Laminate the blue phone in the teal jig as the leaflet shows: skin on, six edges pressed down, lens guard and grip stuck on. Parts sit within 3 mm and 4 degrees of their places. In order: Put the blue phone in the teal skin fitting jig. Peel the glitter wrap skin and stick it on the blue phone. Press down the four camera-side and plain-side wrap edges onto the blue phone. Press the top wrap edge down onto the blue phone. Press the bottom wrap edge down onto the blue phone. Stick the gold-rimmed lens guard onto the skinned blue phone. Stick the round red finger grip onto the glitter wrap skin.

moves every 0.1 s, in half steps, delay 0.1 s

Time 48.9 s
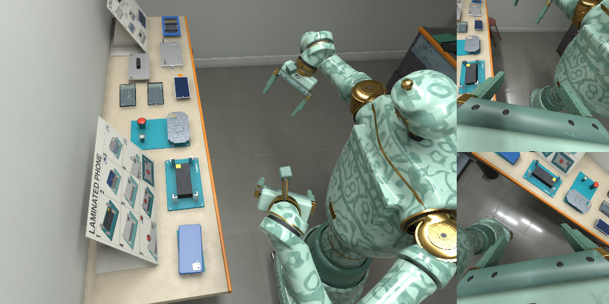C551 R554679449461591484422477558110e590668518 L549673364522557579596499473110e573687278

hold
R502494500e504492502 L502494500e502490496
R502480500e510474503 L502482500e507468490
R504464500e514458503 L504464500e511446489
R504452500e512448501 L504452500500500502500e513436491
R502444500500500502500e508444499 L502442498e510430495
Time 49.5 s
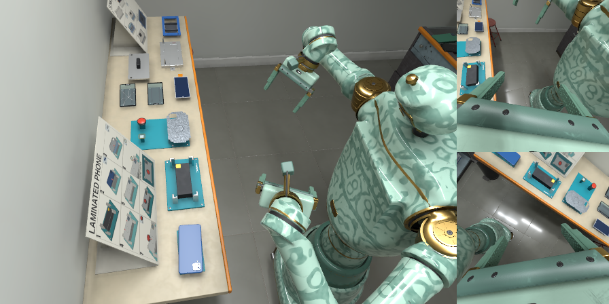C551 R554672449461591484422477558110e592660518 L549666364522557579596500473110e574677276

R500448500e508448499 L500448498e510436497
R500454500e510450501 L500454500e510442497
R500458500e508454501 L500458500e508448499
R500460500e506456500 L500460500e508450499
R500460500e506456500 L500460500e508450499
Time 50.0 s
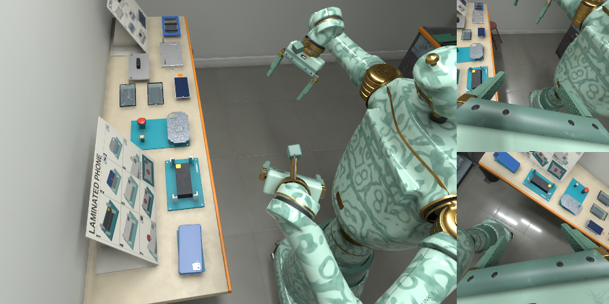C551 R554659449460590484422476558110e594647518 L549654364522557579596500473110e577661276

R500464500e508458501 L500464500e508452499
R500474500500500498500e510464503 L500474500e510460497
Re508480503 L500490500500500498500e508478495
hold
hold
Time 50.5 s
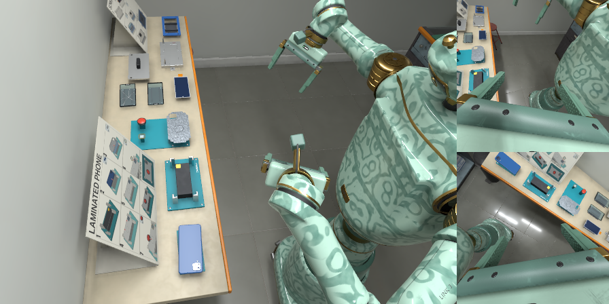C551 R554654449461591484422477558110e596640518 L549649364522557579596499473110e579653275

hold
hold
L502498500
B502498501
B505494502
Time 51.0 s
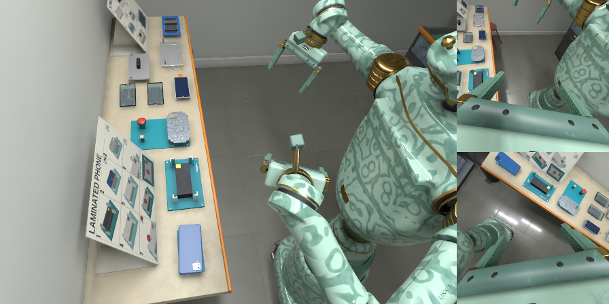C551 R554654449461591484422477558110e595640518 L549648364522557579596499473110e578653275

B509490502
B513486503
B516482505
B519478506
B522475506
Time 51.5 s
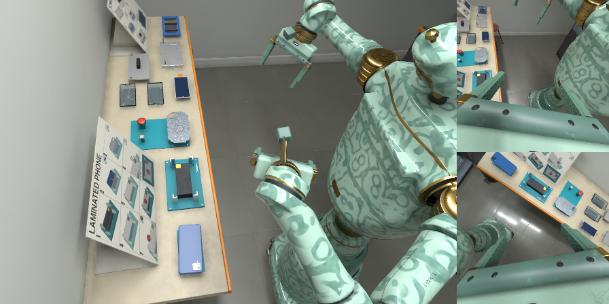C551 R545654455461591483421477557110e586640525 L541649370521557579597499475110e572653282

B525473506
B527470507
R498500500 B529468508
B530467509
B530467509
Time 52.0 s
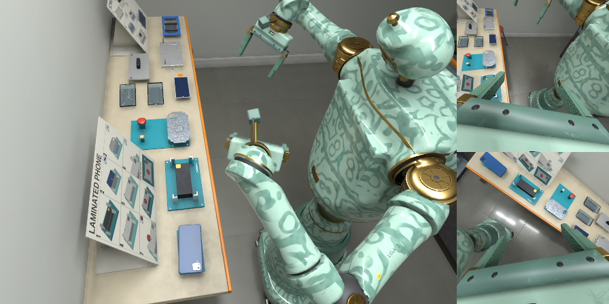C551 R527654468462591482420477555110e566640538 L526649382519557580597499477110e559653295

B530467508
B530466508
B530467508
B529469508
B527470508
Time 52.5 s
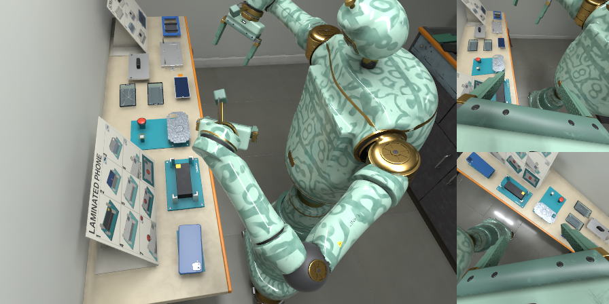C551 R507654481462591481418477552110e544640552 L508649395517557580598499480110e545653309

B524472507
B522475506
B519479505
B516482505
B513486504
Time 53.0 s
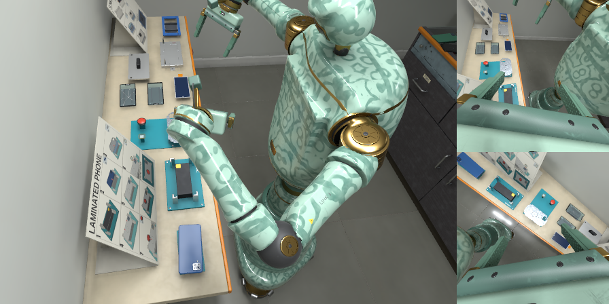C551 R493654489463591480417477550110e529640562 L496649404515557581598499483110e535653318

B510490502
B506494501
hold
hold
hold
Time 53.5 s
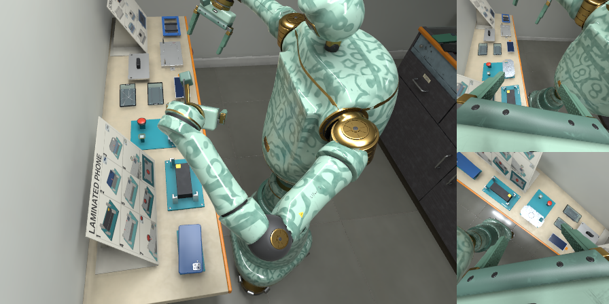C551 R490654491463591480417477550110e525640564 L493649406515557581599499483110e532653320

Le506482491
Le513458482
Le516442480
Le520436479
Le519438483
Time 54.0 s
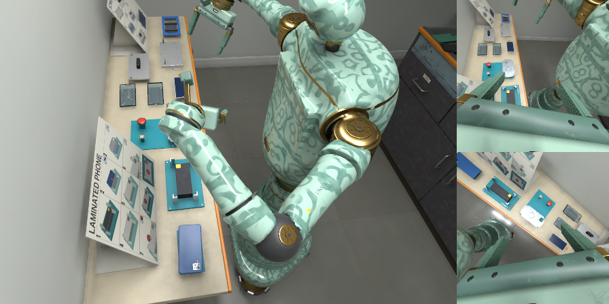C551 R490654491463591480417477550110e525640564 L493649406515557581599499483110e535642316

Le516438491
Re502496502 Le515440495
L502500500e517440497
Le516440501
Le513438506
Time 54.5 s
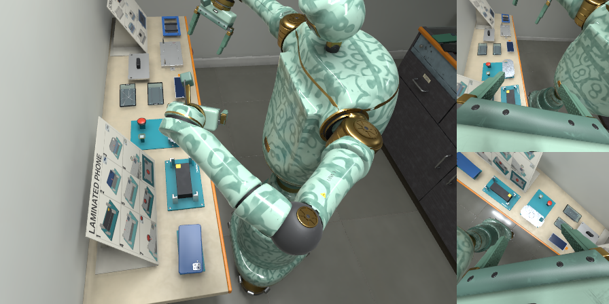C551 R490654491463591480417477550110e525639564 L493649406514557581599499483110e540626315

Le513442508
Le510446512
L502500498e511442516
R498510500498498500500 L499512492498496500500e515460507
R492526497494494497500 L497530483498488500500e518492491
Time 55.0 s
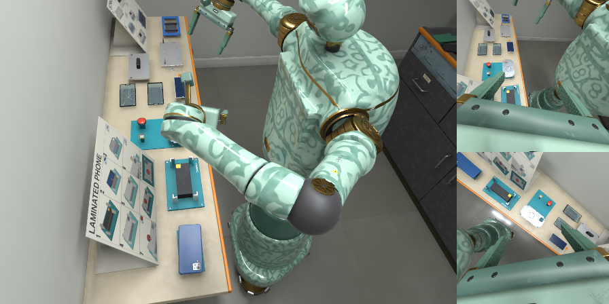C551 R490655491463591479416477550110e526639564 L493649405513557581599499484110e543613317

R485554493487488496500 L493558472498476500500e527518474
R475580490481480495500 L489582459498468500500e537532464
R474596487477476494500 L488594453500462500500e539538464
R471600489475476492500 L486598453498460500500e539546464
R471600489475476492500 L486598451498460500500e536552468
